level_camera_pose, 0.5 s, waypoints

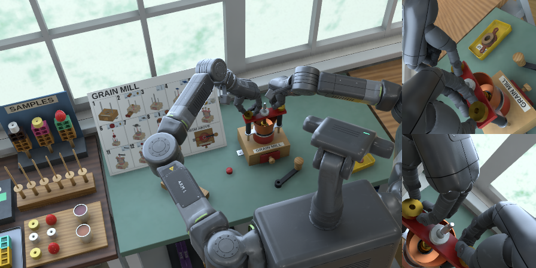R 165 1191 1100, -3 100 1, -41 -2 91, 0, tips 25 45 121, 23 53 125, 10 59 127, -10 43 56, -22 42 51. L 71 1193 1080, 1 100 2, -98 1 -18, 9, tips 9 -36 122, 24 -65 125, 6 -55 123, -10 -43 56, -22 -42 51. Base. Camera 1387, -5 77 64, 100 7 0
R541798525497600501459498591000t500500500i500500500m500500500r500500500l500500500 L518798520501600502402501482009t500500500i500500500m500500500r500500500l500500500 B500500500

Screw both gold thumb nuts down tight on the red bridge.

R542797525497600501459498591000t494514494i498488495m496482492 L518798519501600502402501482000t507486496i498517494m500506496
